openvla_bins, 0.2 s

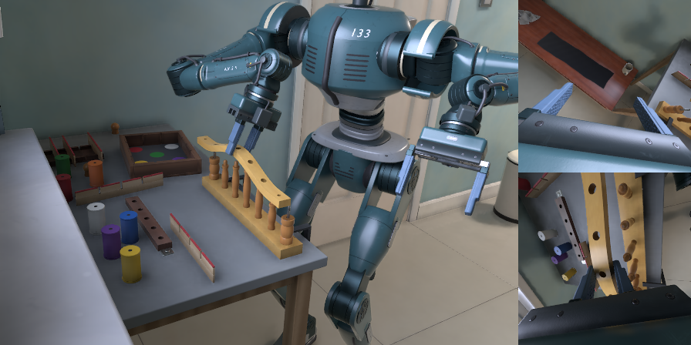R -48 -48 1123, -39 90 17, 77 22 60, 31. L 308 45 873, -38 91 -17, -83 -26 50, 110. Base. Camera 586, 5 -91 -41

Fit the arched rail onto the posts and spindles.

129 128 129 128 128 129 2 128 128 128 128 128 128 255 128 128 128
